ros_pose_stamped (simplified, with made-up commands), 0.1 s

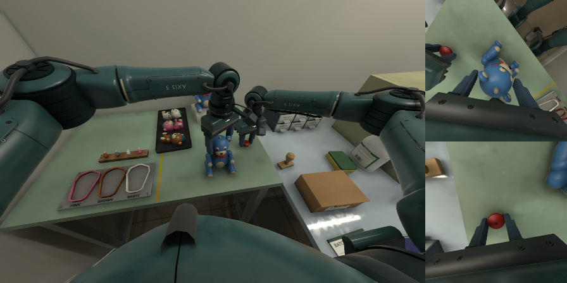R 507 -225 17, 0 0 -100, -22 97 -1, 35. L 427 -90 113, -2 1 -100, -55 84 1, 77. Base. Camera 110 -13 452, 70 -12 -71, -17 -99 0
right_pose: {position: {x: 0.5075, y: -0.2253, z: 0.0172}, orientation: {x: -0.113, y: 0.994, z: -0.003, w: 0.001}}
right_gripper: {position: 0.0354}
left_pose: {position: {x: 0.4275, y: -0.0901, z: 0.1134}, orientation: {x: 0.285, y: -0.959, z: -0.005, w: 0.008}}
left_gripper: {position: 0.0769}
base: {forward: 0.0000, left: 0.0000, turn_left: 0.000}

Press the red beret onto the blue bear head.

right_pose: {position: {x: 0.5066, y: -0.2242, z: 0.0462}, orientation: {x: -0.091, y: 0.996, z: -0.003, w: 0.001}}
right_gripper: {position: 0.0000}
left_pose: {position: {x: 0.4286, y: -0.0893, z: 0.1394}, orientation: {x: 0.285, y: -0.959, z: -0.005, w: 0.008}}
base: {forward: 0.0001, left: 0.0000, turn_left: 0.000}
